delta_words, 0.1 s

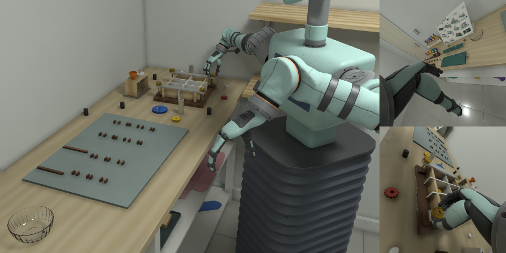R 128 740 1920, 0 100 -2, -88 -1 -47, 29, tips 13 18 104, 20 60 105, 5 60 105. L 98 466 716, 0 100 0, 91 0 43, 81, tips 13 10 103, 18 -89 104, 3 -90 105. Base. Camera 828, 1 48 88, 100 -2 0

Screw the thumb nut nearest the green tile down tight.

R right 1 up 1 ccw 1 open 1t500500500i500500500m500499500 L right 0 tipaway 0 B500500500
